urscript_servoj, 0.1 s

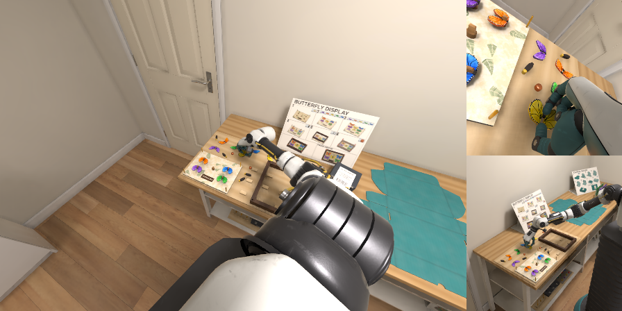R joints 6 47 72 60 -49 -24, 436 -550 39, 0 0 -100, 100 8 0, 8, tips 17 29 108, 18 59 109, 7 45 65, -10 42 58, -22 42 52. Torso joints 439. Base. Head -46 49. Camera 46 -62 739, 46 -47 -75, -72 -70 0
servoj([0.1017, 0.8120, 1.2544, 1.0529, -0.8473, -0.4161])
rq_move(234)
set_thumb([0.017, 0.029, 0.108])
set_index([0.018, 0.059, 0.109])
set_middle([0.007, 0.045, 0.065])
set_ring([-0.010, 0.042, 0.058])
set_little([-0.022, 0.042, 0.052])
set_torso([0.439])
set_base([0.000, 0.000, 0.0000])
set_head([-0.7995, 0.8488])

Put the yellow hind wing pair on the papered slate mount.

servoj([0.0741, 0.8535, 1.3161, 1.0639, -0.8623, -0.3611])
rq_move(255)
set_thumb([0.018, 0.031, 0.105])
set_index([0.020, 0.052, 0.106])
set_base([0.000, 0.000, 0.0001])
